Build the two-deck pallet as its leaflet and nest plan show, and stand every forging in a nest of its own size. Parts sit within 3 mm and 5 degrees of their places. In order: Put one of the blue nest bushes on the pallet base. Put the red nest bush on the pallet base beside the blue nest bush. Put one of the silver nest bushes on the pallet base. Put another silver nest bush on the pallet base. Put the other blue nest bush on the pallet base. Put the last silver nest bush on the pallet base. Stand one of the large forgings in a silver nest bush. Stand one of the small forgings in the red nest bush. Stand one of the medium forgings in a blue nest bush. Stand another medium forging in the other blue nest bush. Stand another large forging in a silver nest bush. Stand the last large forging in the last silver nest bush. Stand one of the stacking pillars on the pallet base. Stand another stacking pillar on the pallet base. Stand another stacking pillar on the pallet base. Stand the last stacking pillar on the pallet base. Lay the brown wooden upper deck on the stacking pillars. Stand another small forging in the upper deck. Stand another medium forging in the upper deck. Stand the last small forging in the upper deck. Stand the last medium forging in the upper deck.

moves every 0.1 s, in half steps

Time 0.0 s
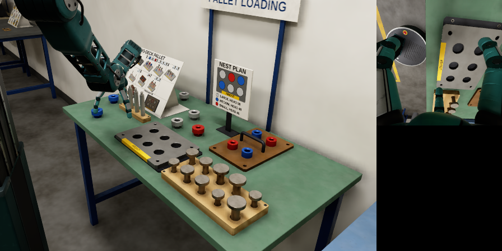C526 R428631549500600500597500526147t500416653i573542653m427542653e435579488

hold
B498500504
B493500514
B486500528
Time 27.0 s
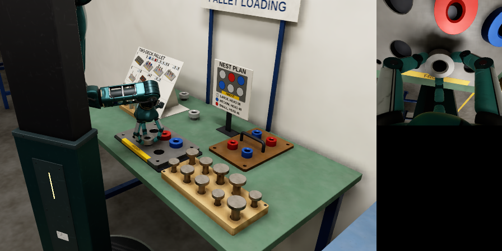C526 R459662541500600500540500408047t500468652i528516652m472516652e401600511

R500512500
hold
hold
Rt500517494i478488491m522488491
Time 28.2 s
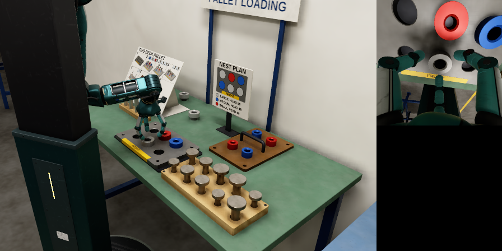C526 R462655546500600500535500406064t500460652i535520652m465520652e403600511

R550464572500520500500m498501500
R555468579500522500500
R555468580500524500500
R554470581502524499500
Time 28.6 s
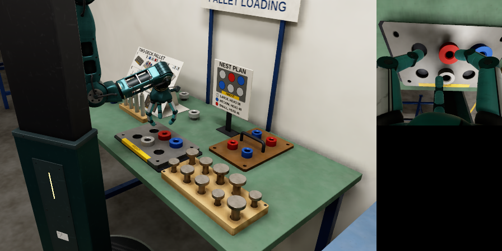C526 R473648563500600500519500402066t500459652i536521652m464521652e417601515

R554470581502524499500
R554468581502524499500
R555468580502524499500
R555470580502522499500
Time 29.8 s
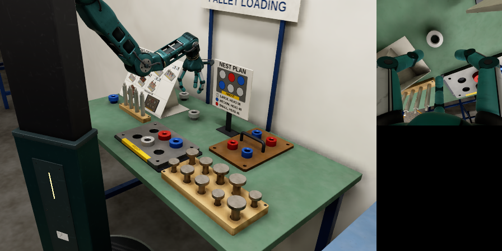C526 R506631613500600500469500405066t500459652i536521652m464521652e453584550

R519498529501508497500
R510502513
hold
hold
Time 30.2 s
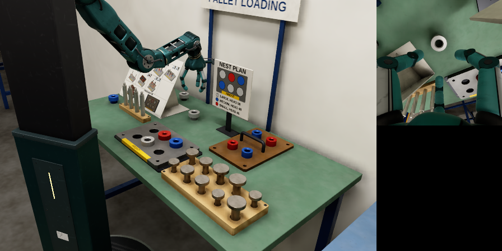C526 R508631615501600500467500406066t500459652i536521652m464521652e455582553

hold
R500504500
R500514500e500514500
R500530500e500530500
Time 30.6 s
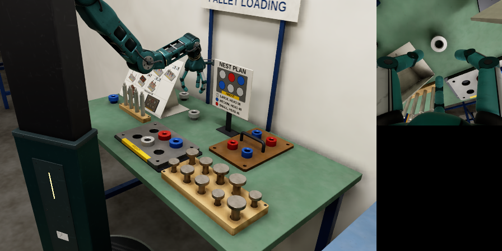C526 R508633615501600500467501406066t500459652i536521652m464521652e455583553

R500544500e500540500
R500550500e500542500
R500546500e500542500
R500542500e500542500
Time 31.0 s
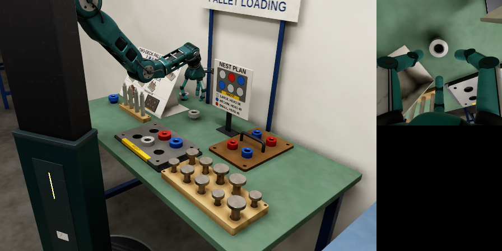C526 R508643615501600500467500406066t500459652i536521652m464521652e454592552

R500538500e501540502
R500538500e500540500
R500540500e500540500
R500540500e500540500
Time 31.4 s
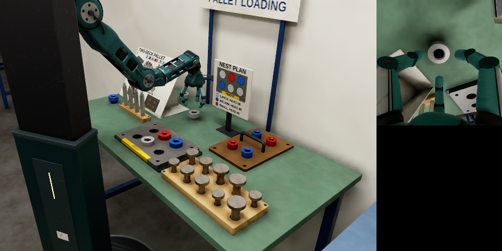C526 R508652615501600500467501406066t500459652i536521652m464521652e454600552

R500538500e500540500
R500530500e501540502
R500514500e503526501
hold
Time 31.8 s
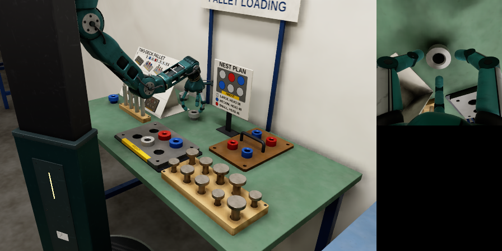C526 R508657615501600500467501406066t500459652i536521652m464521652e455608553

hold
hold
hold
R498512501499502503500
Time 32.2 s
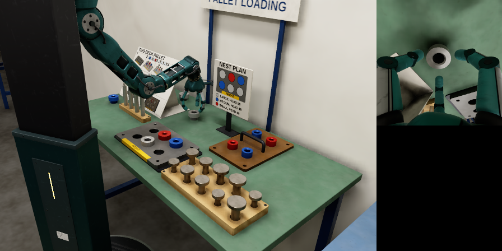C526 R508657615501600500467500406066t500459652i536521652m464521652e455608553

R497524503
R497530503
R498530501
R499524498
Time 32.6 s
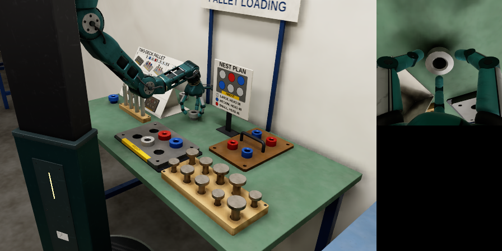C526 R507663616500600500466500406066t500459652i536521652m464521652e455608553

R500516500
R500508500
hold
R500500500
hold
Rt500503500i498499500m502499500
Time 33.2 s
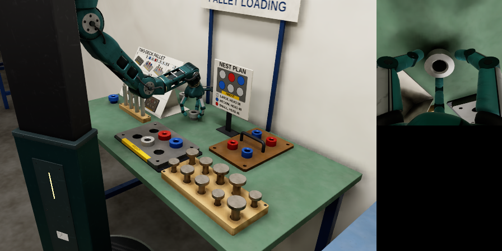C526 R507665616500600500466500406066t500459652i536521652m464521652e455608553

Rt500508500i493496500m507496500
Rt500505500i496498500m504497500
Rt500506498i491495498m509495498
Rt500502500i499499500m502499500
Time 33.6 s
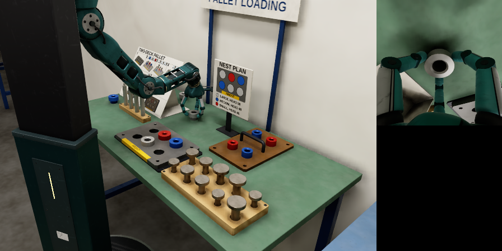C526 R507665616500600500466500406051t500466652i530517652m471517652e455608553

Rt500499501i501501501m504498501
Rt500507498i491495497m509495497
Rt500517494i479488491m521488491
R500498500t500524490i471483485m528484484
R500490500i472484486m527484485
R499478498t500522491
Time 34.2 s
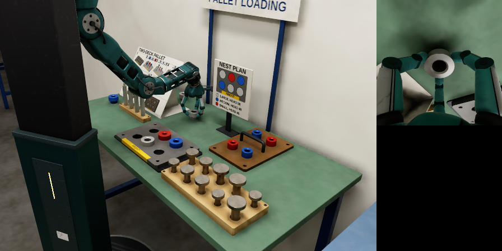C526 R507663616500600500466500406047t500467651i528516651m473516651e454608553

R491468491502498499500m527485486
R480464480500494500500
R462472464500488500500
R448482451500482500500
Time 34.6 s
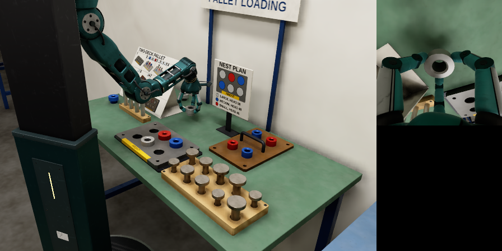C526 R502657610500600501472501404047t500467651i528516651m473516651e451612549

R437492438498478501500
R433494433498476501500
R431496432499474503500
R431496432499474503500
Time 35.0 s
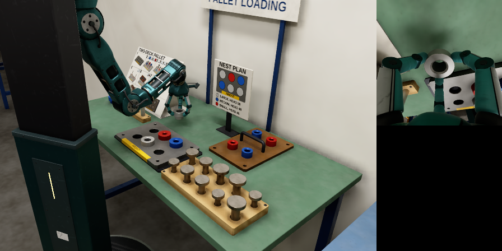C526 R487656596500600501490501400047t500467651i528516651m473516651e441620538

R431498432498476501500
R431498432498476501500
R431496432499476503500
R431496434499476503500
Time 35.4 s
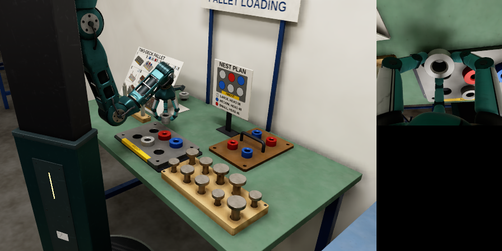C526 R473655581500600501508501400047t500467651i528516651m473516651e430625526

R439498442499478503500
R449502450498482501500
R464508463498486501500
R477510477
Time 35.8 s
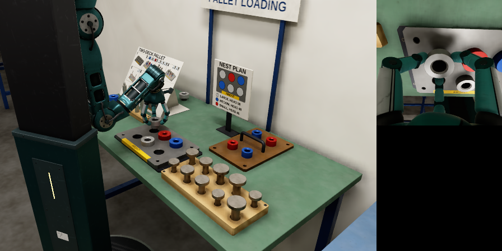C526 R463656572500600500520500402047t500467651i528516651m473516651e420627518

R489508490501496502500
hold
hold
R500498500498500501500
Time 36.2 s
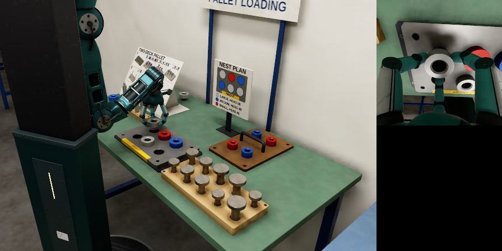C526 R462657571499600501521501402047t500467651i528516651m473516651e419627517

hold
hold
R500506500
R500512500
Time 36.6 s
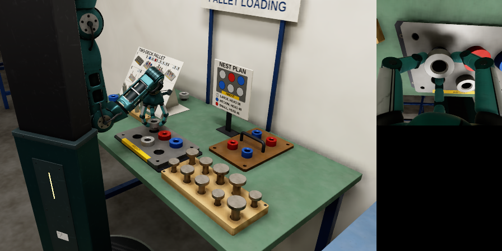C526 R462657571499600500521500402047t500467651i528516651m473516651e419627517

R500516500
R500516500
R500520500
R499522498
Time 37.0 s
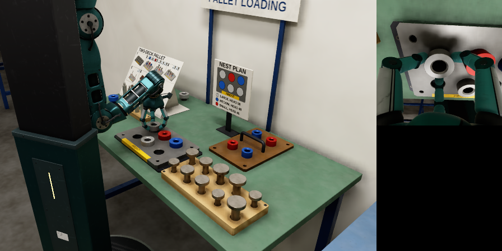C526 R462661571499600500521500402047t500468651i528516651m473516651e418627516

R500520500
R500512500
R500506500
hold
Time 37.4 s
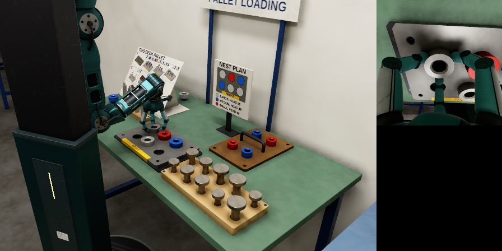C526 R462664571499600500521500402047t500468651i528516651m473516651e417627515

hold
Rt500511497i485492495m514492495
R500498500t500501500i499500500m501500500
Rt500499500i501500500m499500500
R500496500t500499500i501501500m499501500
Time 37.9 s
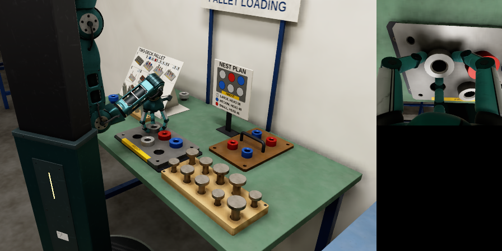C526 R462664571499600500521500402052t500465652i530517652m471517652e417627515

R500488500t500498500i501501500m499501500
R499476503501500497500t500498500i502501500m498501500
R494456507t500494500i505503500m494504500
R486438513500502500500
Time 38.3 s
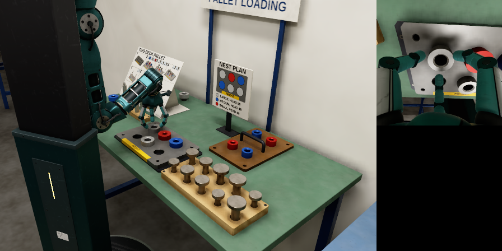C526 R461656572501600501521500402060t500461652i534519652m467519652e418627516

R472426526500504500500
R457426541500506500500
R443436554498508501500
R435448562499510503500
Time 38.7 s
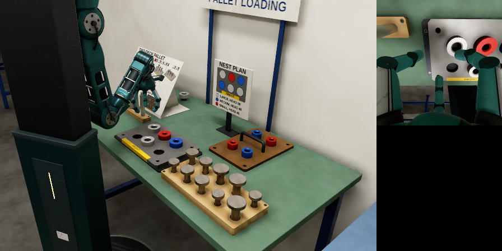C526 R451642581501600500516500401065t500459652i536521652m464521652e422627522

R432458569501508502500
R434462573500506500500
R437466576500504500500
R439470580
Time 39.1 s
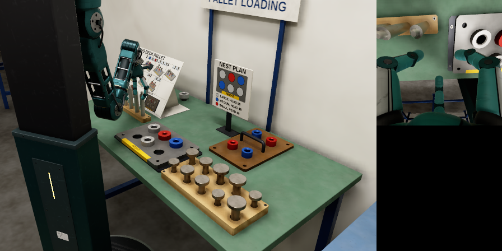C526 R437634597501600500512500401065t500459652i536521652m464521652e424625535

R443472584
R449474588501498502500
R457478591503494501500
R462484596503490501500
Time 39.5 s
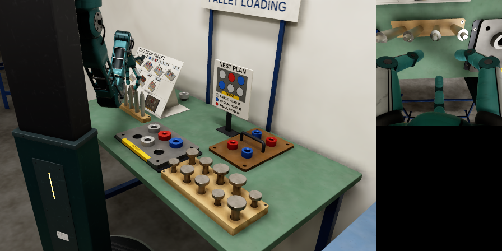C526 R427629616501600500515500401065t500459652i536521652m464521652e422619551

R467488598503490501500
R472494600500490500500
R475502601502488499500
R475510601503488501500
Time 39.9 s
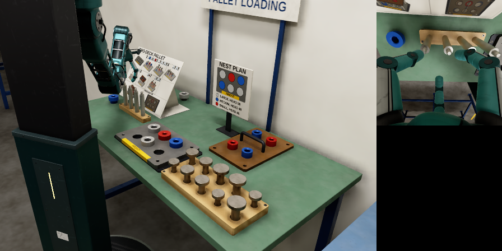C526 R420628638501600499522499403065t500459652i536521652m464521652e420610566

R470522594503488501500
R462534587503490501500
R453546576503492501500
R444556566503492501500
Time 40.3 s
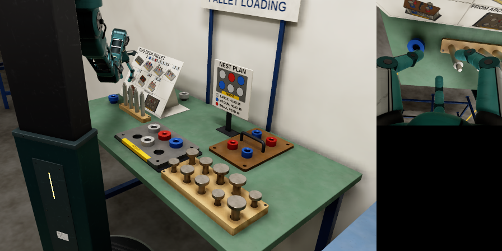C526 R411636655500600499529499404065t500459652i536521652m464521652e417601576

R438564554
R436568544504496498500
R447568533
R463562521
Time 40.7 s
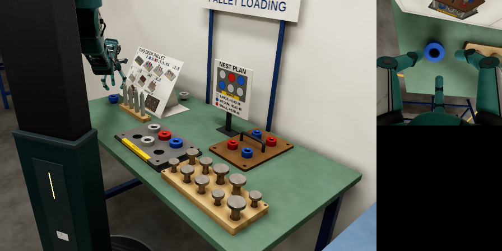C526 R398650664501600499532499405065t500459652i536521652m464521652e410595581

R481552511
R492538506
R498522501
hold
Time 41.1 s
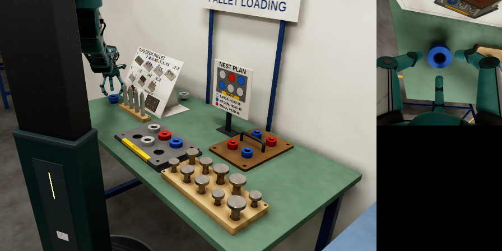C526 R396657665501600500532500405065t500459652i536521652m464521652e408593583

hold
hold
R502512499501500502500
R502524499
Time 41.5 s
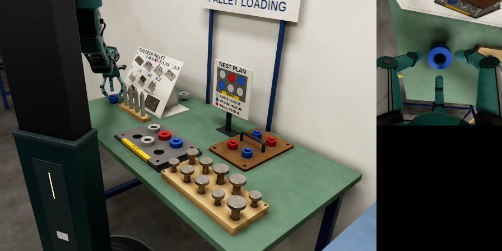C526 R396658665500600501531501405065t500459652i536521652m464521652e409593582

R502530499
R500528500
R500522500
R500516500
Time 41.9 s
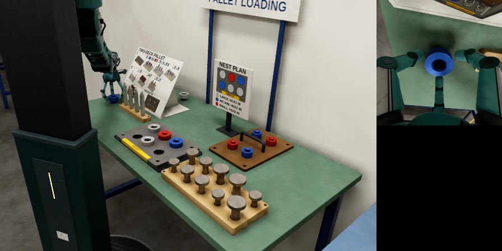C526 R396664665500600501531501405065t500459652i536521652m464521652e409592583

hold
hold
hold
hold
Rt500505500i496498500m504497500
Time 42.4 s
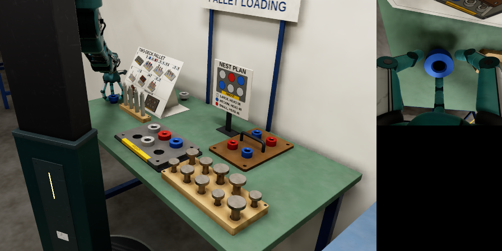C526 R396664665500600501531501405065t500459652i536521652m464521652e409592584

Rt500510500i491495500m509495500
Rt500507501i494496501m506496501
Rt500505499i493496498m508496498
Rt500512496i484491494m517490493
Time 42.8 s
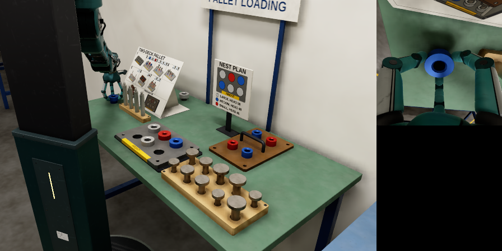C526 R396664665500600501532501405051t500466652i529517652m471517652e409592584

Rt500521491i474485487m527485486
R499496498498498501500t500522491i473484487m527484486
R498488490
R496482476i474485487
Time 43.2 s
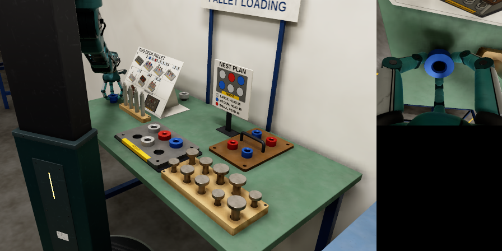C526 R396663663499600500532500405048t500468651i528516651m472516651e409593583

R492482453
R490482434
R489482417500498500500
R491484406
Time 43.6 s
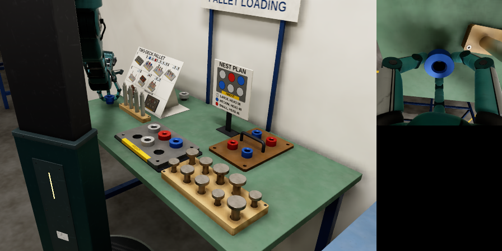C526 R394659649499600501533501406048t500468651i528516651m472516651e409608569

R496486397497496499500
R507486392497496499500
R518486393498496501500
R532488396498496501500
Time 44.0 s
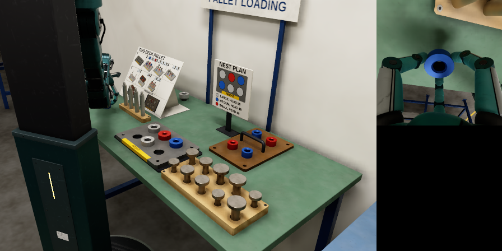C526 R397656626499600501536501407048t500468651i528516651m472516651e411620549

R543490400497496499500
R549490404497496499500
R554492406498496501500
R560494408498496501500
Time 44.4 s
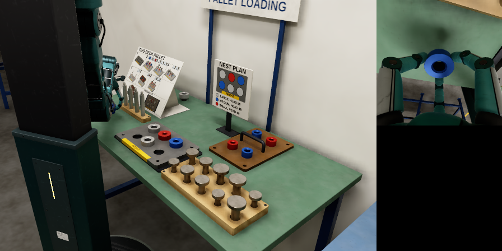C526 R408654605499600501538501408048t500468651i528516651m472516651e415626531

R563494411497496499500
R566494412
R568496413
R569500414498498501500
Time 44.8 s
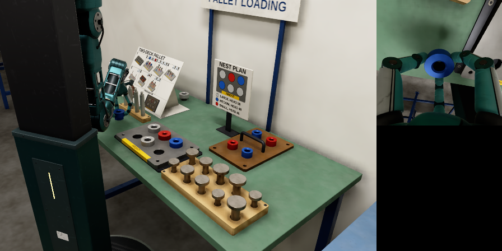C526 R422653586499600500540501408048t500468651i528516651m472516651e416627515

R570502416
R570502416499498498500
R570504416499498498500
R565508421
